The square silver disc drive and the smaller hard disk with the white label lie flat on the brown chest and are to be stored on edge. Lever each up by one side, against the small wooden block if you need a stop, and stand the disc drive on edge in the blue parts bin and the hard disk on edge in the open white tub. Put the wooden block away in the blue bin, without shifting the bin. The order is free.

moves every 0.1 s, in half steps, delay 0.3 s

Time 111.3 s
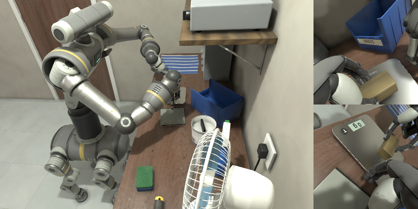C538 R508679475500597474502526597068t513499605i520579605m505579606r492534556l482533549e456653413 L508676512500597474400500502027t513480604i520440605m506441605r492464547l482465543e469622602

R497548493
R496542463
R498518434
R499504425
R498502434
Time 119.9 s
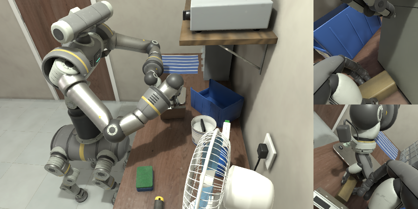C538 R507661460500600502500498600034t512496604i517541603m504542603r492534556l482533549e449648399 L507687475501597474400501500027t513480604i520440605m505440605r492464547l482465543e485636566

R501500536491500499500
R501502525494500500500
R501502519496500500500
hold
R500500504
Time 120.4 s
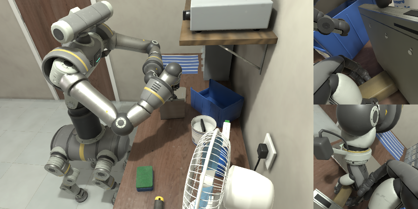C538 R507659470500600491500509600031t513498604i517541603m504542603r492534556l482533549e456646406 L507687475501597474400501500027t513480604i520440605m505440605r492464547l482465543e485636566

R500494500
R500490500503500501500
R502486499509500501500
R501486497514500499500 Lm500510497
R501490497511500500500
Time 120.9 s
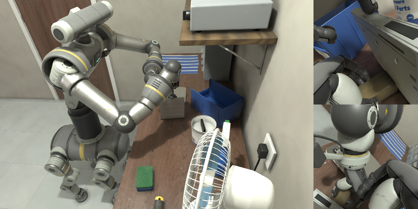C538 R507659473500599489500511599031t513499604i517541603m504542603r492534556l482533549e458645408 L507687475501597474400501500027t513480604i520440605m505440605r492464547l482465543e485636566

hold
R502500499
hold
hold
hold
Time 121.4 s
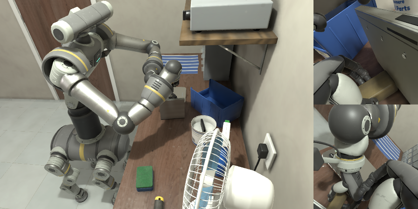C538 R507656473500600497500503600031t513499604i517541603m504542603r492534556l482533549e457646407 L507687475501597474400501500027t513480604i520440605m505441605r492464547l482465543e485636566

hold
hold
hold
hold
R502500482502498499500t500503500i501510502m500510502
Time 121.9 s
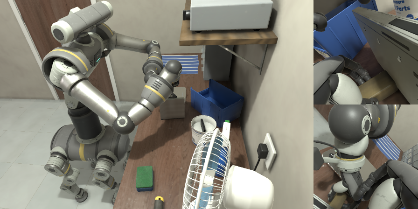C538 R507656473500600496500504600031t513499604i517541603m504542603r492534556l482533549e457646407 L507687475501597474400501500027t513480604i520440605m505440605r492464547l482465543e485636566

R503500463504498499500t500506500i503520502m502519502
R502500454504498500500t500509500m502518502e484494470
R502500461504498500500t500511500m501511501
R504504471t500509500
R504510481t500509500
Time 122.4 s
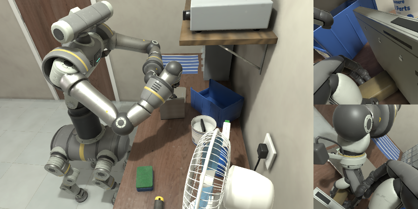C538 R508656469500600498499502600037t513501604i518550605m504551604r492534556l482533549e455646405 L507687475501597474400501500027t513480604i520440605m505441605r492464547l482465543e485636566

R501520491i500498500m500498500
R501530497t501513498i499494499m500494498r500500498l501500499
R500532500t500502500i500501500m501500500r500499500l500500501
R500528500m500502500
R500518500t499497501r500500501l500500501
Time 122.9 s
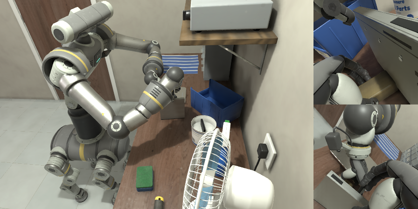C538 R508658462500600500498500600034t513515604i520561605m505561605r492534556l482533549e452646400 L507687475501597474400501500027t513480604i520440605m505441605r492464547l482465543e485636566

hold
hold
hold
Rt500504500i500497500m500497500
Rt500507500i500494500m500494500
Rt500510500i500491500m500491500
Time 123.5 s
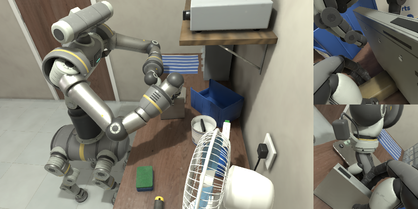C538 R508664462500600500498500600032t512517604i520562605m505561605r492534556l482533550e450648400 L507687475501597474400501500027t513480604i520440605m505441605r492464547l482465543e485636566

Rt500510500i500489500m500489500
Rt500504499i500499500m500499500
Rt502516494i499493498m500493497r500500498l500500498
Rt504528487i498487495m499488494
Rt505533482i497482493m499483492r500500497l501500498
Rt504531483m499484492l501500498
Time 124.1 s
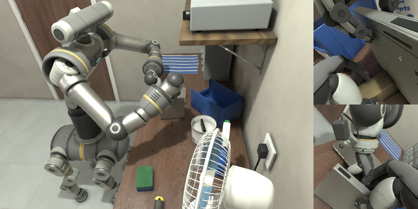C538 R508664462500600500498500600011t513528605i520552605m505551605r492534556l482533550e450648400 L507687475501597474400501500027t513480604i520440605m505441605r492464547l482465543e485636566

Ri497483492m500483491r500500498
Ri498482492r500500498l500500498
Rm502485492r500500498l500500498
Rt504530483i498483493r500500498
Rt502529484i496485493m502487493r500500498l500500498 L489494504
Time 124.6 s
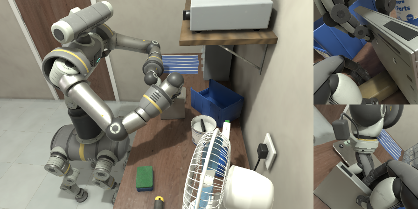C538 R508664462500600500498500600007t513532603i519551605m502550604r492534552l483533547e450648400 L507687475501597474400501500027t513480604i520440605m505441605r492464547l482465543e485636566

Rt501527486i495487495m498488494r500500498 L470476512e500486511
Rt501525488i495489495m498489495r500501498l500501498 L471452524e501472525
Rt502523489m500489495 L490436540500504500500e498458546
Rt501523489i498488495 L516434554500508500500e492452563
Rr499501499l500501499 L538438558500510500500e486448570
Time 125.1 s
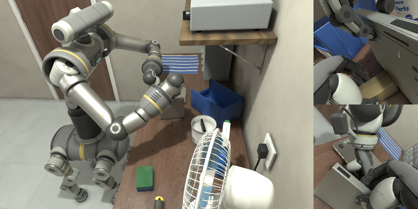C538 R508664462500600500498500600007t513531604i521550605m505550604r492534549l482533545e450648400 L504685476500597474400500500027t513480604i520440605m505440605r492464547l482465543e485635567

R500482500500502500500 L549440560500510500500
R501452502502506499500t502524488 L554442561500510500500
R498432505503516501500 L553444559500510500500
R496432506504528500500 L550446556500510500500
R496442506504534500500 L543460550500508500500
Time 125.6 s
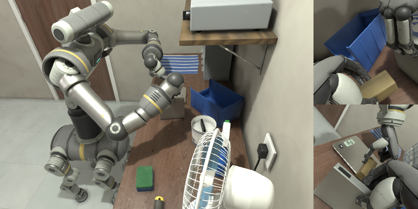C538 R508663462500600500499500600007t513531604i520551605m505551605r491535547l482535543e451648400 L509669490499597474400501506027t513480604i520440605m505440605r492464547l482465543e482623583

R496450506504536500500 L535480540500506500500
R495454508506538498500 L523496526e489488517
R495454508506538498500
R495454508506536498500
R495456508504536499500 L500500500
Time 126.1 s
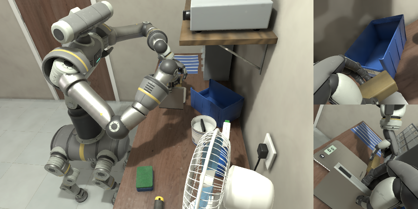C538 R507647464500600503523497597007t513531604i520551605m505551605r491535547l482535543e452643398 L521657504497597474401501514027t513480604i520440605m505440605r492464547l482465543e476615595

R495458508504536499500
R497458508504536499500
R501460508505536496500
R507462508505536496500
R513466506503536497500
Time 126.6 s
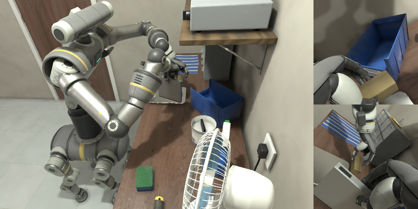C538 R506635467504600507555492583007t513531604i520551605m505551605r491535547l482535543e452640396 L523657505497597474401501515027t513480604i520440605m505440605r492464547l482465543e475614596

R519472505503538497500
R529478504503538497500
R541486501503536497500
R556494500502536495500t501524489m499488494r500501499
R568502497500536496500
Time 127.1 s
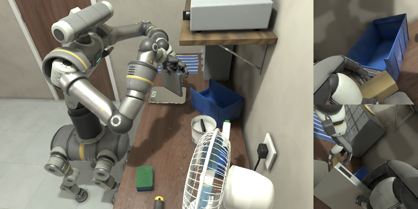C538 R509625468510599508579487560007t513531603i520551605m505551605r491535547l482535543e457635398 L523657505497597474401501515027t513480604i520440605m505440605r492464547l482465543e475614596

R573506495500536496500
R577508494500536496500
R580508495502536493500
R578510496500536494500
R578510496500538496500
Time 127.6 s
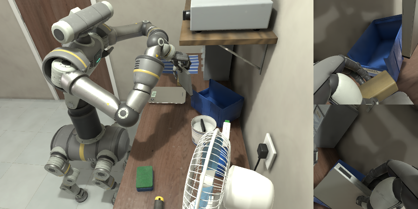C538 R524624468515599505594484529007t512531604i520551605m505551605r491536547l482535543e463633405 L523657505497597474401501515027t513480604i520440605m505440605r492464547l482465543e475614596

R578508496500538494500
R578508498500536494500
R580508495500536494500e526474550
R576508496498536494500e525470553
R569506497498532494500
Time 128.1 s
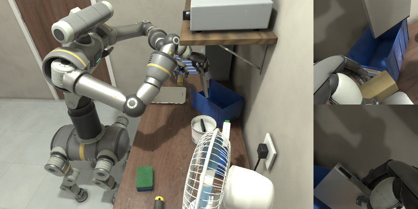C538 R546627466521598499598479496007t512531604i520551605m505551605r491536547l482535542e469630416 L523657505497597474401501515027t513480604i520440605m505440605r492464547l482465543e475614596

R551506499499524496500
R523502500
R504498499
hold
hold
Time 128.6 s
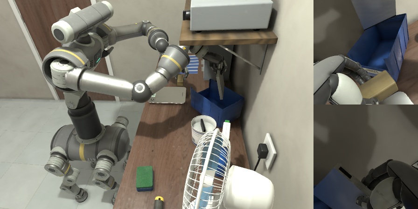C538 R564629465523597491591476467007t512531604i520551605m505551605r491536547l482535542e476623430 L523657505497597474401501515027t513480604i520440605m505440605r492464547l482465543e475614596

R512528493504500511500 L500500500
R523554482508500521500
R528574483510500526500 Lt502481495m500511496
R527580485509500524500
R515582494506500515500
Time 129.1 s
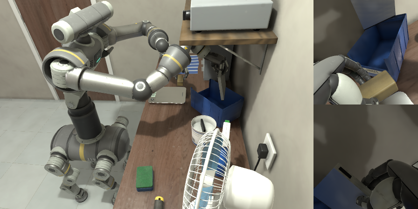C538 R566631464520598492592478466007t512531604i520551605m505551605r491536547l482535542e476623431 L522657505497597474401501515027t513480604i520440605m505440605r492464547l482465543e475614596

R505580496
R501572497
R499560498 Lt501482495i499508498m499509496
R498544501
R500528500 Lt501483495m500509497
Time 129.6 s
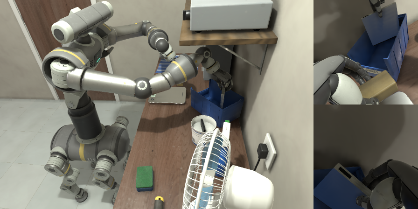C538 R570652462504600498594496465007t512531604i520551605m505551605r491536547l482535542e476626437 L522657505497597474401501515027t513480604i520440605m506441605r492464547l482465543e475614596

R500514500 Lt501481494
Lt501480494i499509498m500510497
Lt502479493i499510498m499511496
R500502500
Rt502518492i499492497m500490495
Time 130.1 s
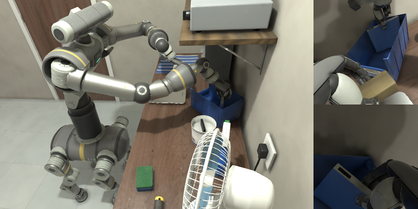C538 R571663461504600498594495465007t512531604i520551605m505551605r491536547l482535542e475631438 L522657505497597474401501515027t513480604i519440605m506441605r492464547l482465543e475614596

Rt500506498i500497499m500497499
Rt500499500i500501500m499500500 Lt501480494
Rm499501500
R500502500i500501500m500501500
R500502500t500499500i500501500
